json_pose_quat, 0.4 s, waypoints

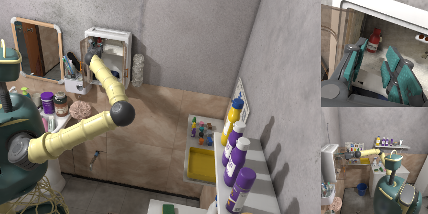R 634 231 1488, 51 86 -6, 86 -51 0, 37. Base. Camera 15 -1268 2110, 52 65 -55, 82 -57 11
{"arm": {"position": [0.634, 0.231, 1.488], "rotation": [0.340, -0.631, -0.361, -0.596], "gripper": 0.037}, "base": [0.000, 0.000, 0.000]}

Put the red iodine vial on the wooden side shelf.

{"arm": {"position": [0.685, 0.316, 1.484], "rotation": [0.339, -0.630, -0.359, -0.599]}}
